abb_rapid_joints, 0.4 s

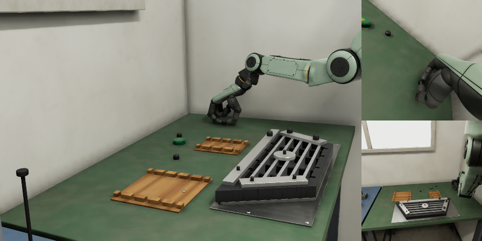R joints 32 35 58 16 -60 -29, 718 -320 1, 0 -1 -100, 99 -13 0, 4, tips 22 38 127, 24 70 130, 8 52 86, -13 48 76. Torso joints 726. Base. Camera 387 1175 417, 31 -92 -25, -95 -31 -4
MoveAbsJ [32.0,34.8,58.4,16.4,-59.6,-28.6], vmax, fine, tool0;
g_MoveTo 3.9;
Set_thumb [22.4,38.2,127.5];
Set_index [24.3,70.2,129.6];
Set_middle [7.8,52.3,85.9];
Set_ring [-13.2,48.4,76.3];
Set_torso [726.4];
Set_base [0.0,0.0,0.0];

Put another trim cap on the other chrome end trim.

MoveAbsJ [30.4,30.2,72.4,14.2,-68.3,-24.2], vmax, fine, tool0;
g_MoveTo 0.0;
Set_thumb [23.4,46.5,125.5];
Set_index [26.3,62.2,126.6];
Set_middle [7.8,52.3,79.5];
Set_ring [-13.2,48.6,71.6];
